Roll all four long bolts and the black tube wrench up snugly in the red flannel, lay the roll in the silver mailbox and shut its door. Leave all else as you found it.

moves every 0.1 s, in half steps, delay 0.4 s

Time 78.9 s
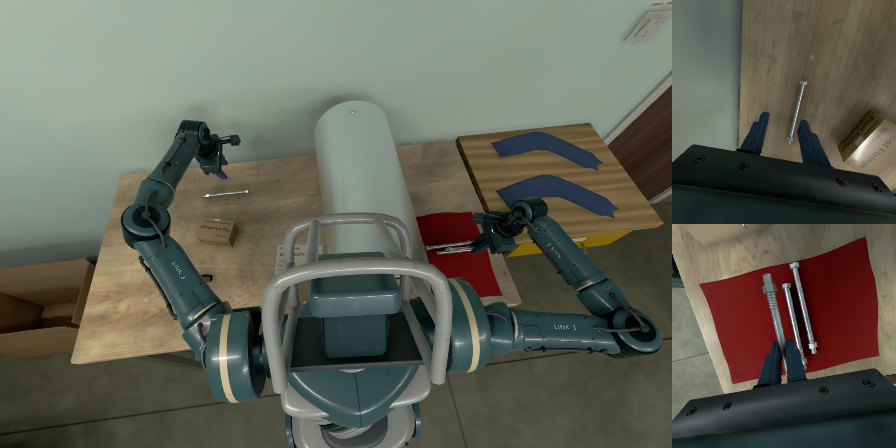C561 R598714346474597497489500599008e637659276 L402705410499599517509517402040e399641326

hold
R500516500 L489512495500500500497
R500536500 L475530487500500500487
R500554500 L460552480500502500500
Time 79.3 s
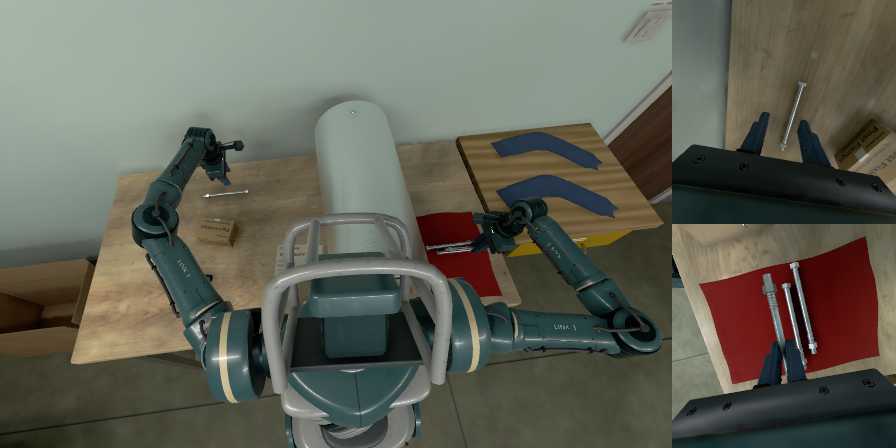C561 R598714346474597497489500599008e637659276 L402711410498599514514514402040e400644328

R500562500 L454564479500502500497
R500554500 L464568488
R500538500500500500510 L480564498
R502520501500500500509 L493550502
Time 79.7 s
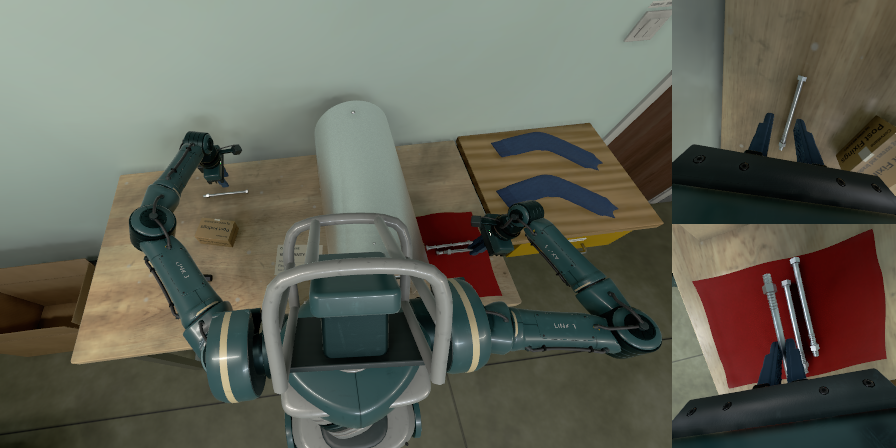C561 R598719346474597497489500599008e637659276 L399715408498599514514514402027e398646327

L498532501
L500514500
hold
hold
